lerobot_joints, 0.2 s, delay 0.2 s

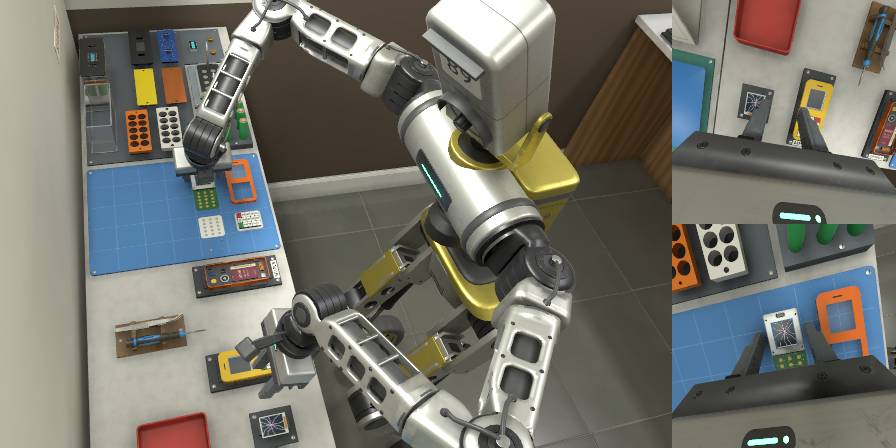R joints 104 51 -125 103 -101 85 -33, 425 -346 21, -4 -40 -91, -100 8 1, 56. L joints 101 49 -104 121 -106 74 -109, 438 164 94, 34 -3 -94, -8 -100 0, 40. Torso joints 348. Base. Camera 572 534 1006, -30 -54 -78, -93 34 12
{"right_j1.pos": 103.6, "right_j2.pos": 51.4, "right_j3.pos": -124.7, "right_j4.pos": 103.2, "right_j5.pos": -100.5, "right_j6.pos": 84.8, "right_j7.pos": -33.0, "right_grip.pos": 51, "left_j1.pos": 100.7, "left_j2.pos": 48.9, "left_j3.pos": -104.0, "left_j4.pos": 121.5, "left_j5.pos": -106.2, "left_j6.pos": 74.0, "left_j7.pos": -108.9, "left_grip.pos": 36, "t1.pos": 348.3, "forward.pos": 0.0, "left.pos": 0.0, "turn_left.pos": 0.0}

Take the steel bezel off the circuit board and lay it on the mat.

{"right_j1.pos": 100.3, "right_j2.pos": 41.8, "right_j3.pos": -125.2, "right_j4.pos": 101.1, "right_j5.pos": -104.6, "right_j6.pos": 95.3, "right_j7.pos": -25.2, "right_grip.pos": 51, "left_j1.pos": 100.5, "left_j2.pos": 48.9, "left_j3.pos": -104.2, "left_j4.pos": 121.5, "left_j5.pos": -106.5, "left_j6.pos": 73.9, "left_j7.pos": -108.7, "left_grip.pos": 36, "t1.pos": 350.3, "forward.pos": 0.0, "left.pos": 0.0, "turn_left.pos": 0.0}
